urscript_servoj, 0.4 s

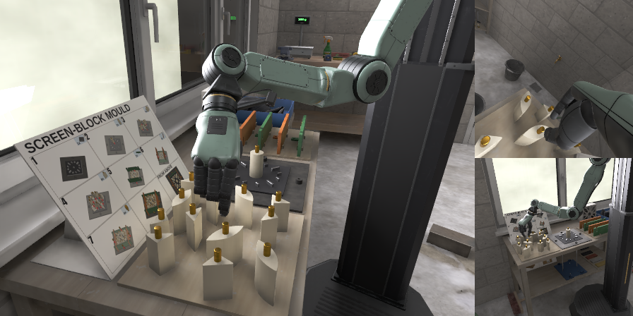R joints 37 19 84 35 -85 -63, 591 -231 159, 3 2 -100, 88 47 4, 9, tips 19 36 148, 21 77 150, 8 52 89, -13 49 79. Torso joints 765. Base. Camera 1012 54 466, -78 -48 -40, -53 84 2
servoj([0.6537, 0.3299, 1.4581, 0.6126, -1.4797, -1.0993])
rq_move(234)
set_thumb([0.019, 0.036, 0.148])
set_index([0.021, 0.077, 0.150])
set_middle([0.008, 0.052, 0.089])
set_ring([-0.013, 0.049, 0.079])
set_torso([0.765])
set_base([0.000, 0.000, 0.0000])

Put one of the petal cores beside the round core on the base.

servoj([0.5849, 0.3019, 1.4994, 0.6137, -1.4936, -1.0960])
rq_move(233)
set_base([0.000, 0.000, -0.0001])
